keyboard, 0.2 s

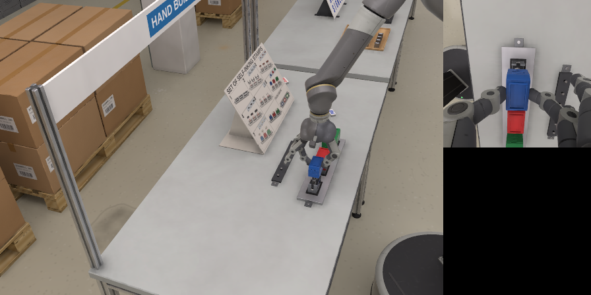R 245 1038 1261, 0 100 0, -92 0 40, 30, tips 0 -27 175, 30 95 177, 0 26 178, -30 94 176. Base. Camera 2028, -4 60 80, 100 7 0

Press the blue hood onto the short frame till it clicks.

> a3 f6 s5 x15
